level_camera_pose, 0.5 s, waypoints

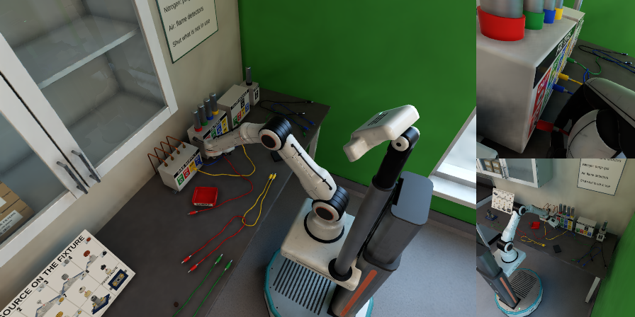R -210 1183 1127, -29 94 18, 51 0 86, 0, tips 23 59 153, 27 72 156, 10 61 93, -14 58 83, -30 58 75. Base. Camera 2049, -5 73 68, 100 7 0
R447796532471594518551500586000t500500500i500500500m500500500r500500500l500500500 B500500500

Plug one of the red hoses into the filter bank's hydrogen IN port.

R448794532471594518551499586008t501487502i498516501m499500510r500499508l500498508
